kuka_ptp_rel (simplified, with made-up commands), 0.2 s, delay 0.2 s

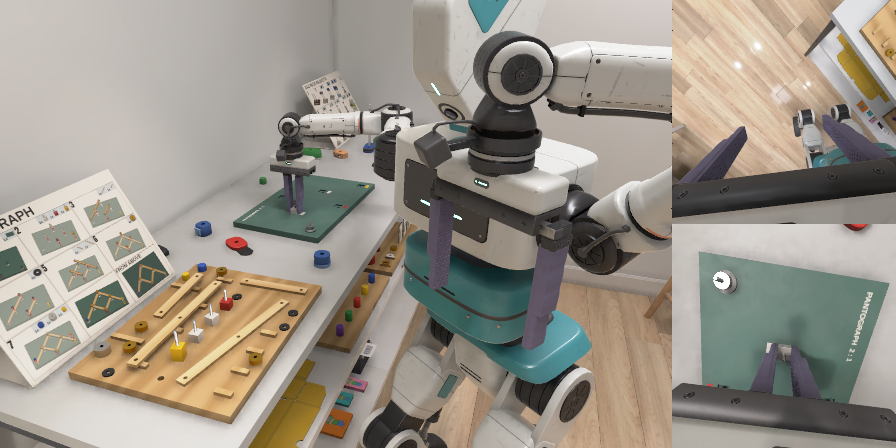R joints 92 134 -94 94 -92 88 -72, 61 -689 813, 0 -1 -100, 53 -85 0, 21. L joints -9 138 37 104 -38 94 -143, 349 269 1107, 0 0 -100, 0 -100 0, 128. Torso joints 269. Base. Camera 755 585 1442, -50 -75 -43, -83 56 -2

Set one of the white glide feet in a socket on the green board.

R: PTP_REL {A1 -0.06, A2 -0.05, A3 0.11, A4 -0.05, A5 0.05, A6 0.08, A7 -0.01}
R: GRIP(31.8)
